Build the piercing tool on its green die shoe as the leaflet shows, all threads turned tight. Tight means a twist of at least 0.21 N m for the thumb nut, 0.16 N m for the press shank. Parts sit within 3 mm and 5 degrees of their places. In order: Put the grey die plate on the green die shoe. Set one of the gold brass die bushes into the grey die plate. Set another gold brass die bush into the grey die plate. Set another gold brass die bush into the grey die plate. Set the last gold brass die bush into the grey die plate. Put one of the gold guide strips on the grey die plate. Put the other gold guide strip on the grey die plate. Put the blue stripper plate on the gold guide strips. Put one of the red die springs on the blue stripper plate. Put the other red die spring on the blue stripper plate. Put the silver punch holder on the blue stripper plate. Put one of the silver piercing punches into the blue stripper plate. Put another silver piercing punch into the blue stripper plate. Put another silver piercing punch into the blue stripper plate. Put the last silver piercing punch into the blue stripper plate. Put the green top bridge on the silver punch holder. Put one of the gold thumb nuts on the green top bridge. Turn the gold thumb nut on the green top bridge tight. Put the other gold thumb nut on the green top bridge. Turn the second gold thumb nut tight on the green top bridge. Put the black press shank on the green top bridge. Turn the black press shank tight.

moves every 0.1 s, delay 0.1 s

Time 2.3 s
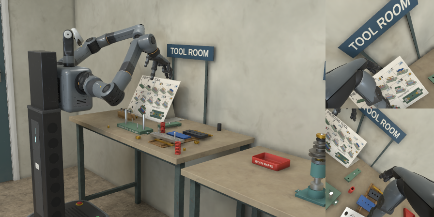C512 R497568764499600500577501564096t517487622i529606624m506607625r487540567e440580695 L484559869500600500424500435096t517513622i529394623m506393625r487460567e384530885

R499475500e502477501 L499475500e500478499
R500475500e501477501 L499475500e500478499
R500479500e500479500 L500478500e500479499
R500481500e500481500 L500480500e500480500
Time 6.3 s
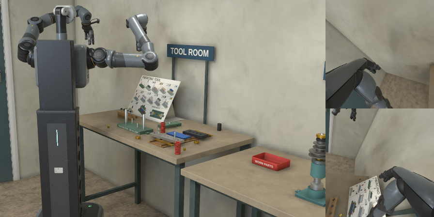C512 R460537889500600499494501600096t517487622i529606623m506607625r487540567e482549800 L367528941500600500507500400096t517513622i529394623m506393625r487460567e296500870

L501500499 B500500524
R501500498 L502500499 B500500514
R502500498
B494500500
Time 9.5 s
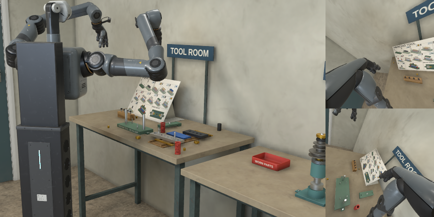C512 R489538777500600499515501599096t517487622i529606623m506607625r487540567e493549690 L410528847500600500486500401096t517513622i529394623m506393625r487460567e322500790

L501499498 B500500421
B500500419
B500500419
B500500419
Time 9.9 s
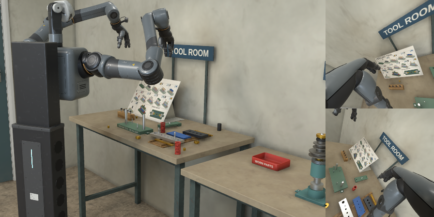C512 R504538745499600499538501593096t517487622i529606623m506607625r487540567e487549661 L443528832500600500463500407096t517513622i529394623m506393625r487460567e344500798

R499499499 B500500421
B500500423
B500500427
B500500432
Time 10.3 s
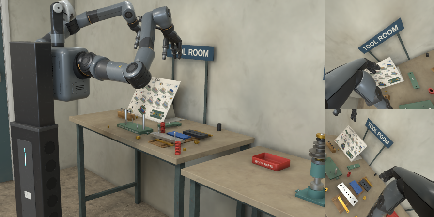C512 R510537711499600500559501581096t517487622i529606623m506607625r487540567e474550633 L472528810500600500442500418096t517513622i529394623m506393625r487460567e368500801

R499500501 B500500439
B500500446
B500500454
L499500501 B500500463
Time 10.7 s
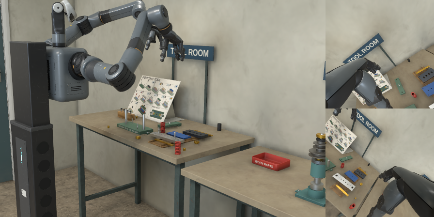C512 R509537685499600500572501569096t517487622i529606623m506607625r487540567e459550614 L490528789500600500428500430096t517513622i529394623m506393625r487460567e386500798

R500500502 L499500502 B500500472
B500500481
L499500502 B500500490
R499499502 L499500502
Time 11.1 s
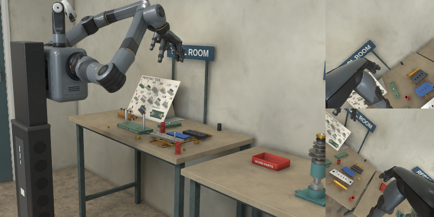C512 R508538674499600500577501563096t517487622i529606623m506607625r487540567e450549606 L496528779500600500423501436096t517513622i529394623m506393625r487460567e395500796

hold
hold
hold
hold
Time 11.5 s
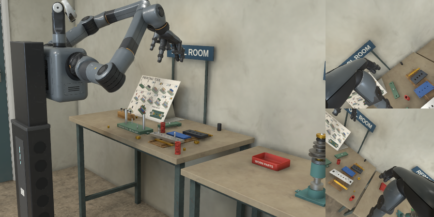C512 R507537674499600500578501563096t517487622i529606623m506607625r487540567e450549606 L496528779500600500423500436096t517513622i529394623m506393625r487460567e396500796

hold
Re506508504
Re513516509
R500500500e514516511
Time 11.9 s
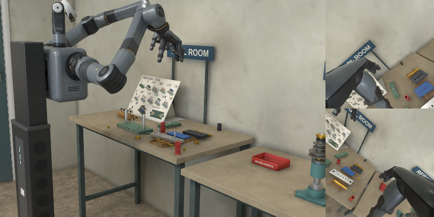C512 R507537674499600500577501563096t517487622i529606623m506607625r487540567e451551606 L496528779500600500423501436096t517513622i529394623m506393625r487460567e395500796

Re514516512
Re514516513
R499500499e515516515
Re516516517
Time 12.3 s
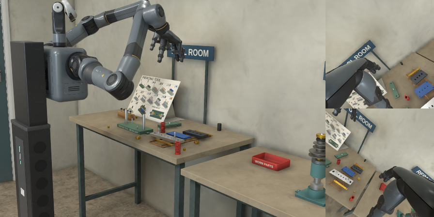C512 R508538674499600500577501563096t517487622i529606623m506607625r487540567e457558612 L496528779500600500423501436096t517513622i529394623m506393625r487460567e395499796

Rt500501500e516515518
R502494503t500506502i499494501m500494500
R504486508t500511502i499489501m500488500e505482499
R507495518t500514502i499489501m500488500e496475490
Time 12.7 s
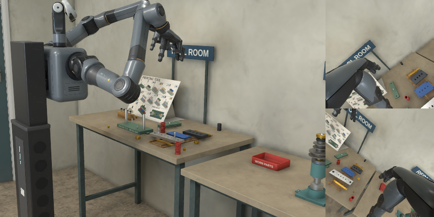C512 R508536675499600500577501564096t517490623i529602625m506604625r487540567e463563618 L496528780500600500423500436096t517513622i529394623m506393625r487460567e395499796

R512517528t500511500i499489500m500488500e492485490
R516532534500499500500t500507499i500495500m500495500e494497493
R518538536t500502499i500496500m500495500e498500497
R518538536501499499500t500504500i500498500m500497500
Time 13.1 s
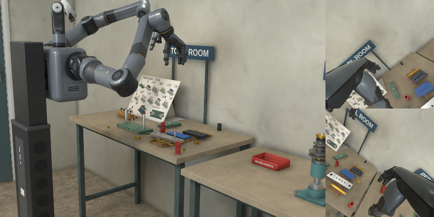C512 R514544687499600499577502564071t517504624i528590625m506591625r487540567e462555615 L496528779501600500423501436096t517513622i529394623m506393625r487460567e395500796

R517538535501499499500t500501500i500499500m500498500e505500505
R516537535501499499500e507498506
R516537536501499499500t500499500
R517538536501499499500
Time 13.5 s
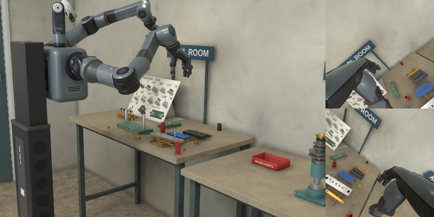C512 R521560703499600499576501565068t517505624i527589625m506589625r487540567e464553616 L496528779500600500423501436096t517513622i529394623m506393625r487460567e395500796

R518537536501499499500
R518537535501499500500e516492516 Le501500500
R518537534e518508520
R518538535502499499500e520523526
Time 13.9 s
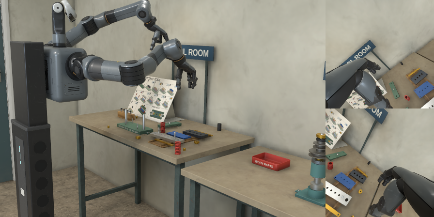C512 R529576718499600499575502566068t517505624i527589625m506589625r487540567e470547622 L496528779500600500423501436096t517513622i529394623m506393625r487460567e396500796

R517538536
R517537537501498499500
R516537537
R516538537
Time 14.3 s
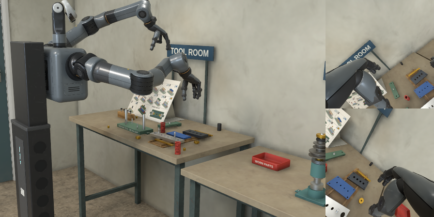C512 R536592733499600500574501568068t517505624i527589625m506589625r487540567e478558635 L496528779500600500423501436096t517513622i529394623m506393625r487460567e396500796

R516538536501499499500
R517537536
R517537536500499499500
R516539535
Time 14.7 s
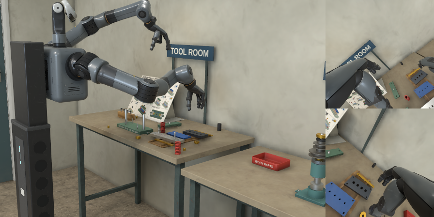C512 R544609748499600500573501568068t517505624i527589625m506589625r487540567e482569651 L496528779500600500423501436096t517513622i529394623m506393625r487460567e396500796

R514541533501499499500
R511544527
R508547519501499499500
R504541511
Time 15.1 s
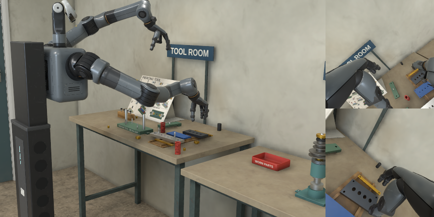C512 R549627761499600500572501569068t517505624i527589625m506589625r487540567e483576667 L496528780500600500423501436096t517513622i529394623m506393625r487460567e395500796

R501530505
R500518502
R500508501
R499503501
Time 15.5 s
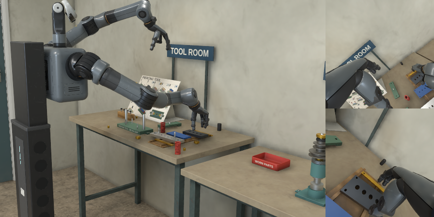C512 R550638763500600500572500570068t517505624i527589625m506589625r487540567e480580673 L496528779500600500423501436096t517513622i529394623m506393625r487460567e396500796

hold
hold
R499500501
R493506504
R487512507
